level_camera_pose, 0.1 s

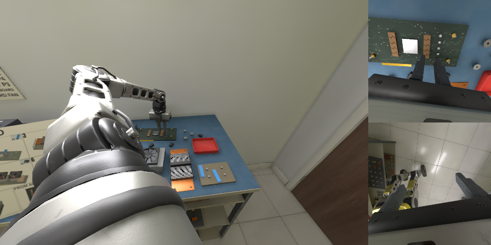R 394 219 -258, 0 100 0, 54 0 -84, 110. L -130 455 570, 0 100 -1, 99 0 -15, 21. Base. Head 57 36. Camera 1362, 0 58 81, 100 0 0
R599555186500600500554500416110 L468614393500600499599500485021 B500500500 E500500

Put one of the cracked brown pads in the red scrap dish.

L466617396500600500600500500021 E499500
